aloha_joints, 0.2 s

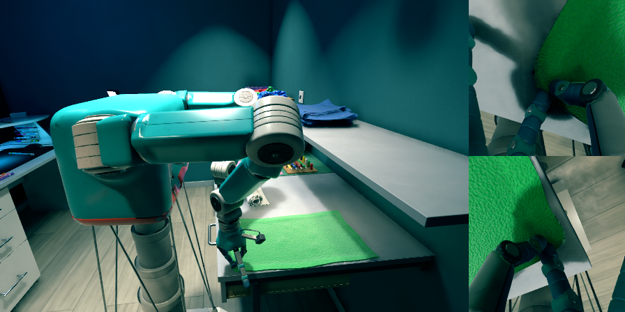R joints 96 32 -128 128 55 -46 -72, 279 -157 766, 5 0 -100, -95 -32 -5, 0, tips 0 -10 126, 96 0 109, 0 -1 125, -95 0 110. L joints 95 18 -117 117 -114 51 110, 271 57 764, 5 -1 -100, 96 -28 5, 0, tips 0 12 123, 80 0 120, 0 -1 124, -79 0 121. Torso joints 435. Base. Camera 273 -728 1298, 3 94 -33, 100 -5 -3
[1.654, 0.311, -2.040, 2.047, -1.983, 0.894, 1.915, 0.00, 0.000, 0.012, 0.123, 0.080, 0.000, 0.120, 0.000, -0.001, 0.124, -0.079, 0.000, 0.121, 1.677, 0.566, -2.227, 2.229, 0.961, -0.798, -1.263, 0.00, 0.000, -0.010, 0.126, 0.096, 0.000, 0.109, 0.000, -0.001, 0.125, -0.095, 0.000, 0.110, 0.435, 0.000, 0.000, 0.000]

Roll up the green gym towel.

[1.651, 0.310, -2.043, 2.045, -1.983, 0.893, 1.914, 0.00, 0.000, -0.016, 0.101, 0.077, 0.000, 0.121, 0.000, 0.037, 0.083, -0.079, 0.000, 0.121, 1.673, 0.572, -2.225, 2.245, 0.938, -0.812, -1.244, 0.29, 0.000, -0.024, 0.122, 0.097, 0.000, 0.108, 0.000, 0.031, 0.119, -0.097, 0.000, 0.109, 0.435, 0.000, 0.000, 0.000]
